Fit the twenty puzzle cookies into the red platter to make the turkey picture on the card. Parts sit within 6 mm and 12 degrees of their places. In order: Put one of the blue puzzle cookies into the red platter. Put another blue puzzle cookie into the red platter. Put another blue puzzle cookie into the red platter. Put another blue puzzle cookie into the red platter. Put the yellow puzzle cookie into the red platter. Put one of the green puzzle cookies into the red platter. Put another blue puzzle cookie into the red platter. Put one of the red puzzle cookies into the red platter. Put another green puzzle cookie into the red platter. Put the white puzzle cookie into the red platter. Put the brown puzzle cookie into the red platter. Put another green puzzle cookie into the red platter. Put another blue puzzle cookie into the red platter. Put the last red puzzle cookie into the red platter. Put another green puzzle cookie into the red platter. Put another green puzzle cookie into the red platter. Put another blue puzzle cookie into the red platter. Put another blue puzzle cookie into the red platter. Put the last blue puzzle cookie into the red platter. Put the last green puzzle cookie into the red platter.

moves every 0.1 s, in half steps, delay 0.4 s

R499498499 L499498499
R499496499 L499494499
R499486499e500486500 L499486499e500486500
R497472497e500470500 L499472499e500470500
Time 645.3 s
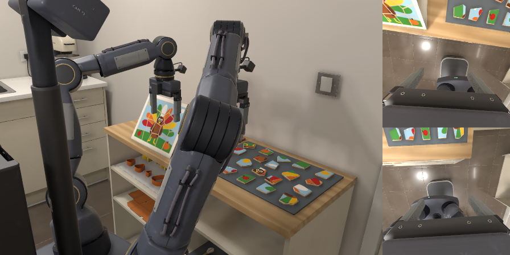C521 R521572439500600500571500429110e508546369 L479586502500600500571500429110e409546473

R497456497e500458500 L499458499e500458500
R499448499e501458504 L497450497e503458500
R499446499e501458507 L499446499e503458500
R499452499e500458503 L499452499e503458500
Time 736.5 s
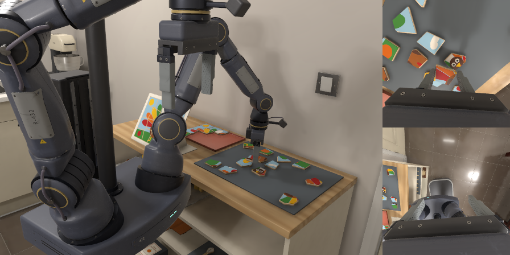C521 R500537380500600500445500416110e429511378 L563635527500600499481499402054e515516513

L450498588501466499500
L449498590503464500500
L450498588501464501500
L450498588500464500500
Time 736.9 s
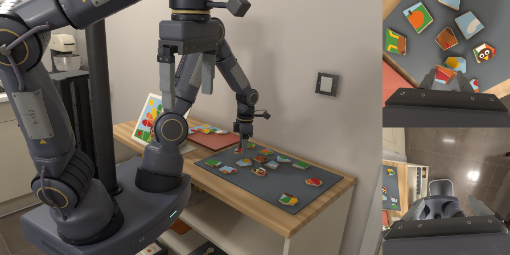C521 R500537380500600500445500416110e429511378 L553635546500600499507499400054e513516516

L450498588500464500500
L447498591501464499500
L450500588501466499500
L450498588500464500500
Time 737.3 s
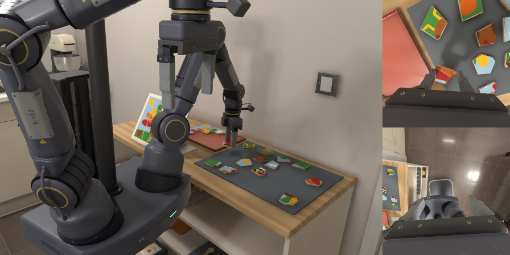C521 R500537380500600500445500416110e429511378 L544635562500600500530500404054e514518518

L450498588500462500500
L452498587501464501500
L449500587501464501500
L450508588501464499500
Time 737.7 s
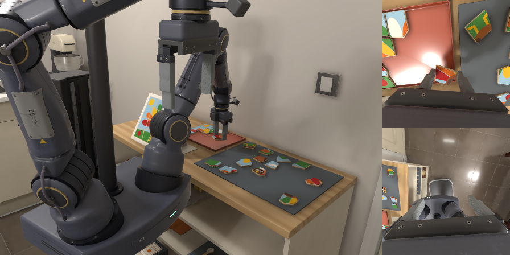C521 R500537380500600500445500416110e429511378 L534635581500600500553500415054e518522524

L452516584501466499500
L459522571500472500500
L468522556500478500500
L479518536501486499500
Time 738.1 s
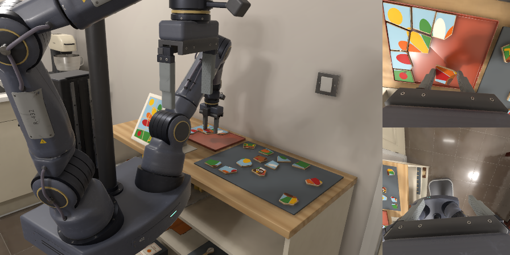C521 R500537380500600500445500416110e429511378 L524635599500600500574500432054e522531534

L486512520503490500500
L492506509
hold
L500498500
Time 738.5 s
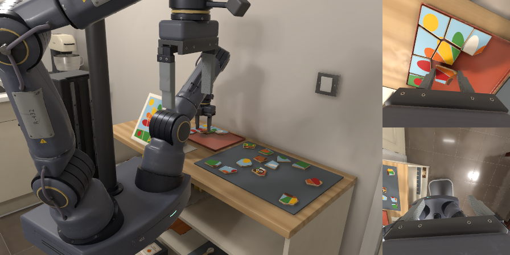C521 R500537380500600500445500416110e429511378 L516640613500600500585500448054e523541545

hold
hold
hold
hold
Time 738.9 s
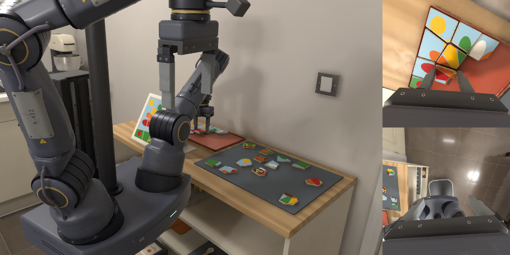C521 R500537380500600500445500416110e428511378 L515641615500600500587500450054e523544547

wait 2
L499500496
L497504494
L496508496
L497510497
L499506499
L499502499499500499510
L499500499499500499506
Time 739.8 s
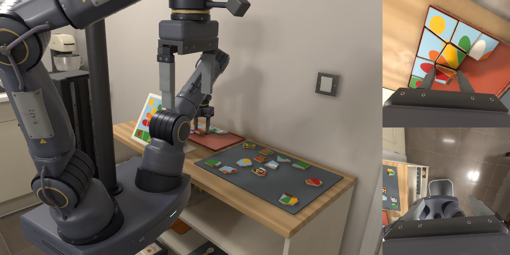C521 R500537380500600500445500416110e429511378 L515642615500600501587500450054e523544547

hold
hold
hold
hold
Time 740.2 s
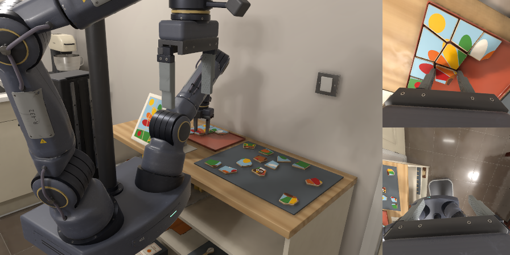C521 R500537380500600500445500416110e429511378 L515644615500600500587500450054e523545548

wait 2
L497486500
L499476499500500500508
L503476489501498501500
L508482474500496500500
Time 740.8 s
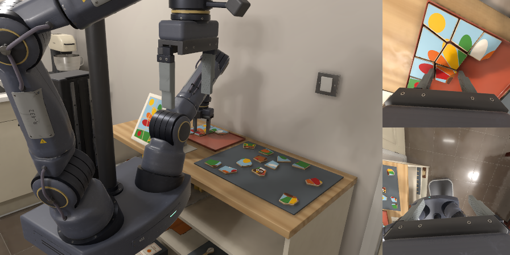C521 R500537380500600500445500416110e429511378 L515644615500600500587500450060e523545548

L518484456500494500500
L522480440500492500500
L529482419500492500500
L530484406500494500500
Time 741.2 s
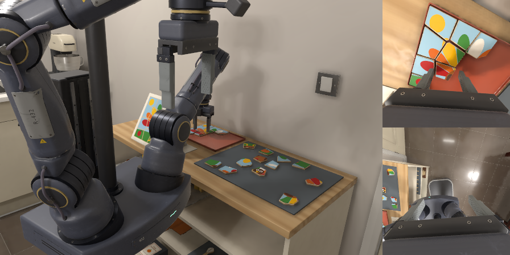C521 R500537380500600500445500416110e429511378 L516640613500600500587500451068e523543546

L528490399
L524496395500502500500
L518500392500506500500
L511498394500510500500
